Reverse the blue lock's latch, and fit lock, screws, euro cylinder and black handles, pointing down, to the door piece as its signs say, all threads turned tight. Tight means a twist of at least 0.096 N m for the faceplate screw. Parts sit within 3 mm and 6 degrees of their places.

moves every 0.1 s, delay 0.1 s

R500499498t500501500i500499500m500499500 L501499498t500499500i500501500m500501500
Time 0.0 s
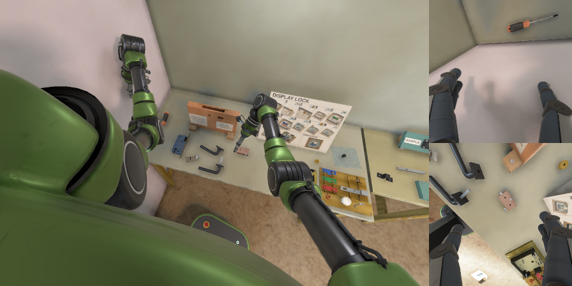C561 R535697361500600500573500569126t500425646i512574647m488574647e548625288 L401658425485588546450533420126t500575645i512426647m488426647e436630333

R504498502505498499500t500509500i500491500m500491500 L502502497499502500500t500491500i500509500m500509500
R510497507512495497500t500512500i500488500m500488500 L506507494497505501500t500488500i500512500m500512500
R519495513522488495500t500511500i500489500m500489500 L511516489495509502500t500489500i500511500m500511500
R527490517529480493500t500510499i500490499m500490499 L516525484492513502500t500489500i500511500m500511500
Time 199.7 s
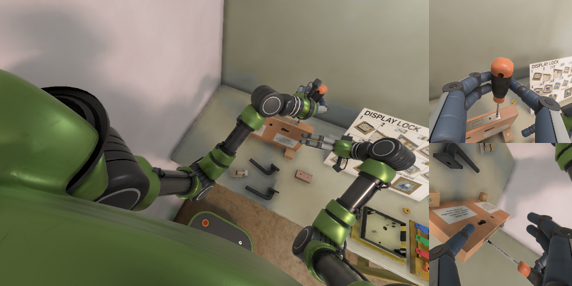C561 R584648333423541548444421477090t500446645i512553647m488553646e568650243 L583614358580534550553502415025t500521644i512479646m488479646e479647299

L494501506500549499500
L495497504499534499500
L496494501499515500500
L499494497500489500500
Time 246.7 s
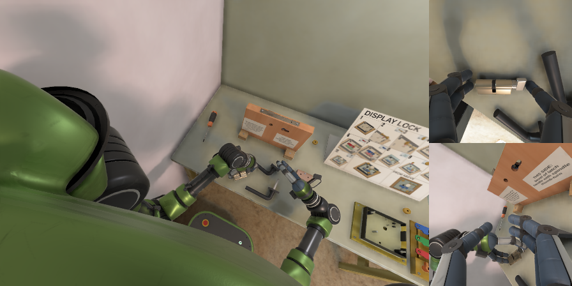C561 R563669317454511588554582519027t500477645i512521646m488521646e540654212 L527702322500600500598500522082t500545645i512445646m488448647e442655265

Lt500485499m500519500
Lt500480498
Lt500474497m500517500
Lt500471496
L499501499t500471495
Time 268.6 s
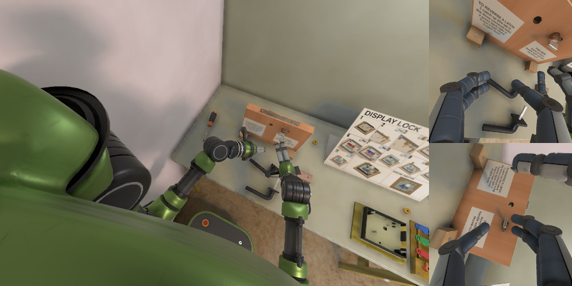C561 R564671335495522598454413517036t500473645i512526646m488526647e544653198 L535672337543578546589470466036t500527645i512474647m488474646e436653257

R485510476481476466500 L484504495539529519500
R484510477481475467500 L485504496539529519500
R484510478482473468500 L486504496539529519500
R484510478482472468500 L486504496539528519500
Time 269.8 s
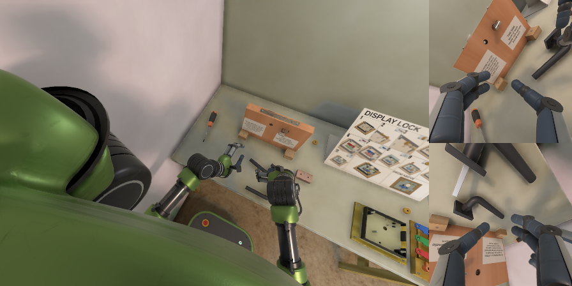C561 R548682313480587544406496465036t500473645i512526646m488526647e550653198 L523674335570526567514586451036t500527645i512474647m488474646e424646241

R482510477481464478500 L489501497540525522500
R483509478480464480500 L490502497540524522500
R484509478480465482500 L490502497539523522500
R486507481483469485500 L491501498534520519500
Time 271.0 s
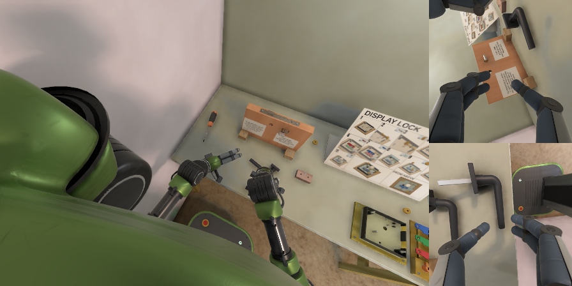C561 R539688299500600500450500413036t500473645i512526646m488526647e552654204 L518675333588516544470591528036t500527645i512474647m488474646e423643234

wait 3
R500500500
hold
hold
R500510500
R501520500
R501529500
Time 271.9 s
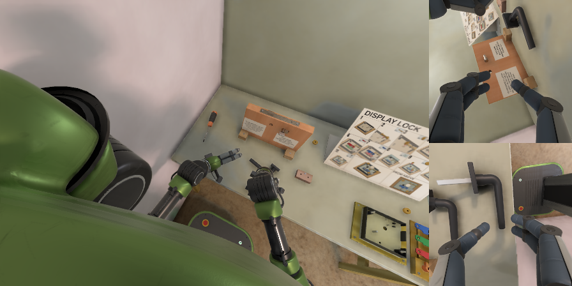C561 R539690300500600500450500413036t500473645i512526646m488526647e552654204 L518675333588515544470591529036t500527645i512474647m488474646e423643234

R500531499501501500500
R500529499
R500525499
R500517500
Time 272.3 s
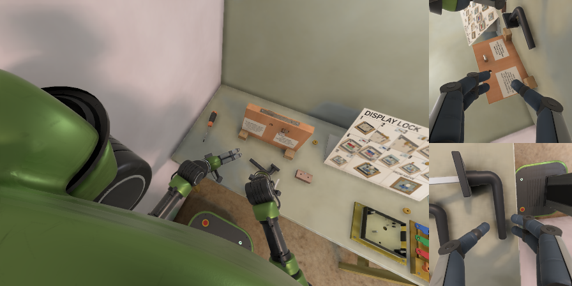C561 R539699299500600500449500414036t500473645i512526646m488526647e553653202 L518675333588515544470591529036t500527645i512474647m488474646e423643234

hold
hold
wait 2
Rt500505500i500495500m500495500
hold
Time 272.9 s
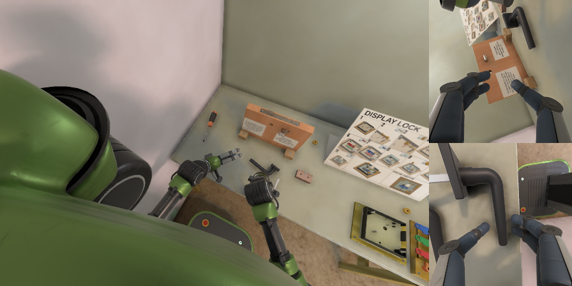C561 R539702300500600500449500414036t500473645i512526646m488526647e553653202 L518675333588515544470591529036t500527645i512474647m488474646e423643234

Rt500505500m500495500
Rt500505500i500496500m500495500
Rt500505500i500496500m500495500
Rt500505500i500496500m500495500
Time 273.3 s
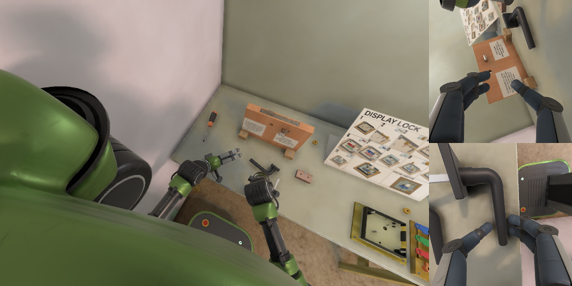C561 R539702300500600500449500414023t500479645i512520646m488520647e553653202 L518675333588515544470591529036t500527645i512474647m488474646e423643234

Rt500505500i500496500m500495500
Rt500505500i500496500m500495500
Rt500502500i500496500m500498500
Rt500499500i500498500m500500499
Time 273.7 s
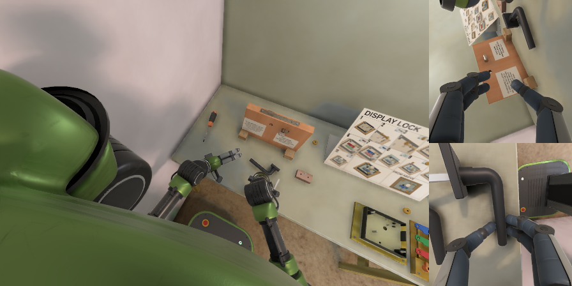C561 R539702300500600500449500414015t500483646i512516647m488516647e553653202 L518675333588515544470591529036t500527645i512474647m488474646e423643234

Rt500512495i500492497m500490496
Rt500524488i500483493m500481492
Rt500532481i500476488m500475488
Rt500530483
Rm500475488
Rt500528484
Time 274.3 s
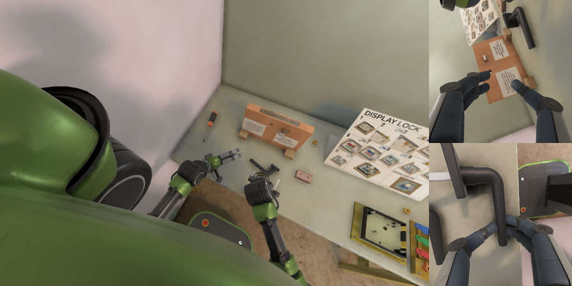C561 R539702300500600500449500414011t500487644i512515646m488515646e553653202 L518675333588515544470591529036t500527645i512474647m488474646e423643234

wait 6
R500495499 L500500498501501500500
R500485499 L499500495503503501500
R500474500 L499501490505505502500
R500465501500502501500 L499502486507507502500
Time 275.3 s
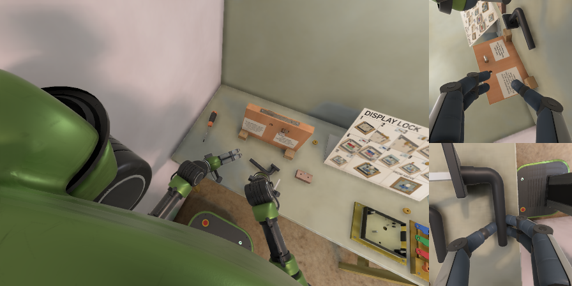C561 R539698299500600500449500414011t500487644i512515646m488515646e553653202 L517675332589515543470590532036t500527645i512474647m488474646e423642233

R502460509504509504500 L499502483509509503500
R506459522509521508500 L499503480511511503500
R509459537515530512500 L499503478513512503500
R511460550520536515500 L500504478515512503500
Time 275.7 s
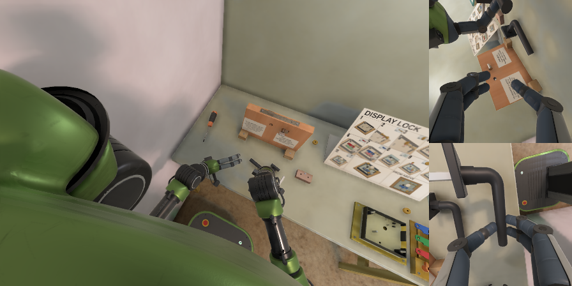C561 R540686305494599509435503424011t500487644i512515646m488515646e551654206 L517676326593514534471585545036t500527645i512474647m488474646e421640230

R511461557522537516500 L503503483514510503500
R509463558523538518500 L508503489510508502500
R503467554522537520500 L512502496506505501500
R495473547521536523500 L515502501
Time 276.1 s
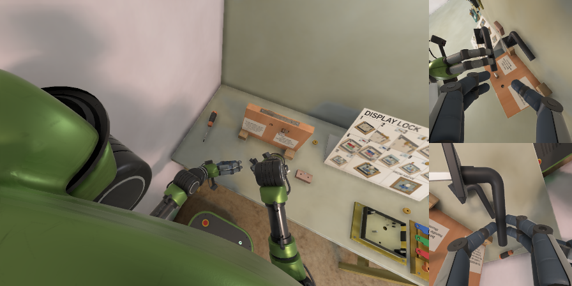C561 R543674324485592537410502457011t500487644i512515646m488515646e549655217 L519677322596512527474578557036t500527645i512474647m488474646e418639230

R488482537517531523500 L514501502502501500500
R481491525513524521500 L512501502
R481497515508516516500 L508500501
Rt500527485i500475488 L505500501
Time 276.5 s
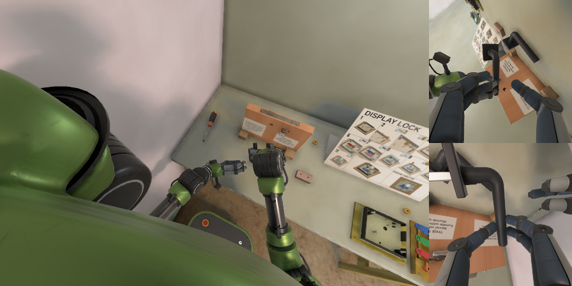C561 R538670334479580557402485484011t500487644i512515646m488515646e548655221 L523677322596512526475577559036t500527645i512474647m488474646e417641235

hold
hold
hold
hold
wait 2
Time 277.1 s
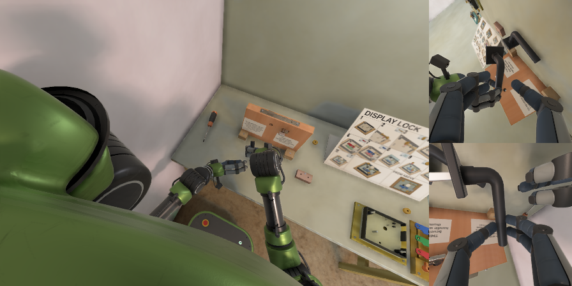C561 R537670335478578559403482487011t500487644i512515646m488515646e548655222 L524677323596512526475577559036t500527645i512474647m488474646e417641235

L507500501
L515500503500501500500
L521501505500502499500
L524502506
L523502506
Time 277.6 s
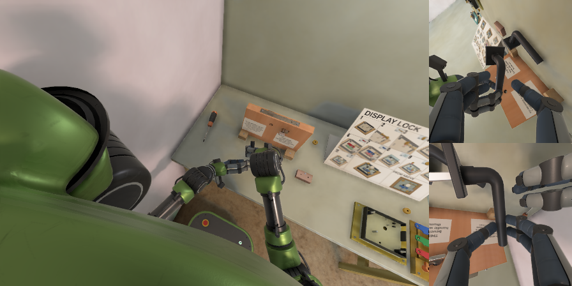C561 R537670335478578559403482487011t500487644i512515646m488515646e548655222 L528678324596511525476577559036t500527645i512474647m488474646e419644240

L520501505
L514501503
hold
hold
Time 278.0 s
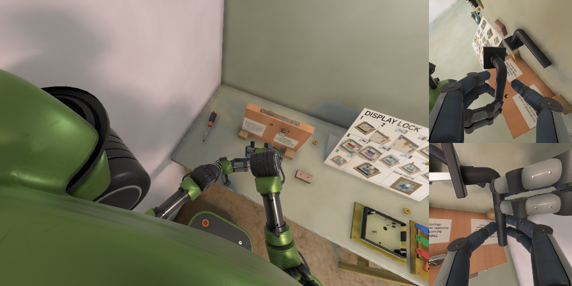C561 R537670335478578558403482487011t500487644i512515646m488515646e547655222 L534678325596511524477577559036t500527645i512474647m488474646e420646245

hold
hold
Lt500497501i500505500m500503501
Lt500496500m500504500
Lt500495500i500506500m500505500
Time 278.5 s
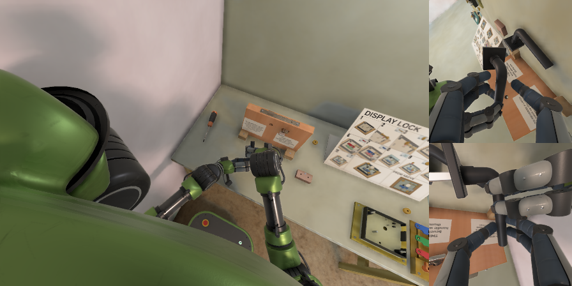C561 R537670335478578558403482487011t500487644i512515646m488515646e547655222 L534678325596511524477577559032t500525646i512477647m488476647e420646245

Rt500527486i500475487 Lt500495500i500506500m500505500
Lt500495500i500506500m500505500
Lt500495500i500506500m500505500
Lt500495500i500506500m500505500
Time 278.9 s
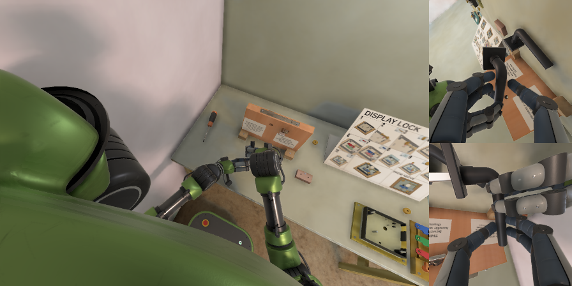C561 R537670335478578559403482487011t500486644i512515646m488515646e547655222 L534678325596511524477577559020t500519645i512484647m488482647e420646245

Lt500495500i500506500m500505500
Lt500499500i500501499m500505500
L500499499t500501500m500505500
Lt500488495i500511496m500508497
Lt500475488i500520492m500516492
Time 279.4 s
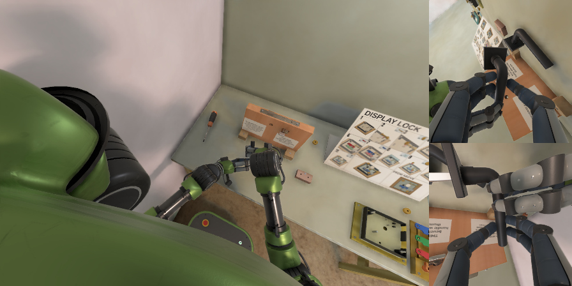C561 R537670335478578559403482487011t500486644i512515646m488515646e547655222 L534678325596511524477577559015t500518646i512486647m488486647e420646245

Lt500467481i500527487m500523487
Lt500469482m500523488
Lt500470483
hold
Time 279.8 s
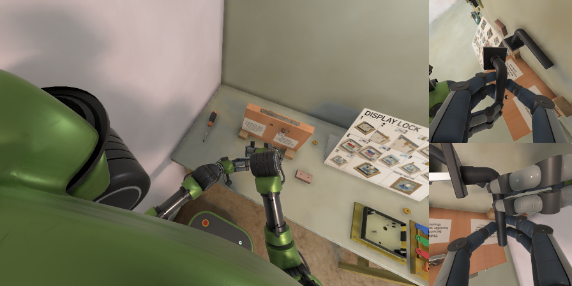C561 R537670335478578558403481487011t500486644i512515646m488515646e547655222 L534678325596511524477577559011t500515644i512487647m488487646e420646245

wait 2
Rt500514494i500487494m500487495
Rt500499500i500499500m500499500
Rt500499500i500501500m500501500
Rt500498500i500503500m500503500
Rt500497500i500504500m500504500
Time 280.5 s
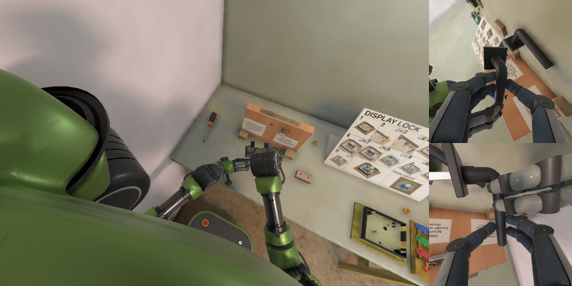C561 R537670335478578558403482487016t500484645i512517646m488517646e547655222 L534678325596511524477577559011t500515644i512487647m488487646e420646245

Rt500492500i500508500m500508500
Rt500490500i500508500m500508500
hold
hold
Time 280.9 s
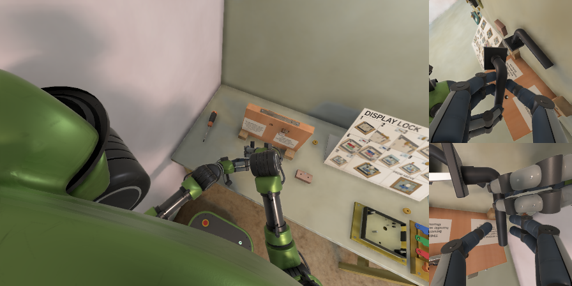C561 R537670335478578558403482487033t500474645i512525646m488525646e547655222 L534678325596511524476577559011t500515644i512487647m488487646e420646245

hold
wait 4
R501495496 L499500500
R503487490 L499502501
R505481485 L499503501
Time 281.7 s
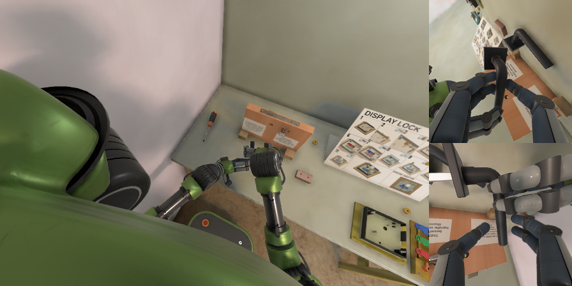C561 R537668334478578558403482487035t500473645i512526646m488526646e548655221 L534679326596511524476577559011t500515644i512487647m488487646e421646245

R506477482
R506481484
R504487490
R502494495
